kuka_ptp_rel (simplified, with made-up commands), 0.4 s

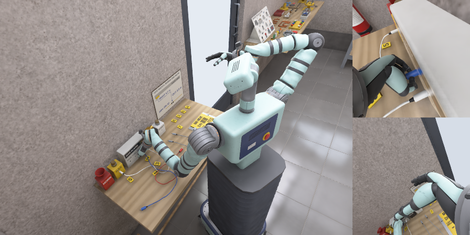R joints 10 136 40 138 -102 25 -23, 305 -52 592, 23 95 -23, 95 -27 -16, 81, tips 13 -10 103, 18 89 104, 3 90 105. L joints 15 13 11 92 25 -115 154, 461 418 35, 52 -11 -85, 39 -86 34, 1, tips 12 -30 88, 15 -50 92, 6 -38 53. Torso joints 384. Base. Camera -518 622 1186, 66 -33 -67, -54 -83 -11

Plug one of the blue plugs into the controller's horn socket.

R: PTP_REL {A1 0.15, A2 -0.09, A3 0.01, A4 0.09, A5 0.05, A6 0.12, A7 -0.05}
L: PTP_REL {A1 -0.97, A2 -0.36, A3 0.38, A4 1.28, A5 0.13, A6 -0.20, A7 -0.10}
L: GRIP(0.0)
L: SET_thumb({thumb_x -3.9, thumb_y 13.7, thumb_z 9.2})
L: SET_index({index_x -3.6, index_y -15.5, index_z 12.8})
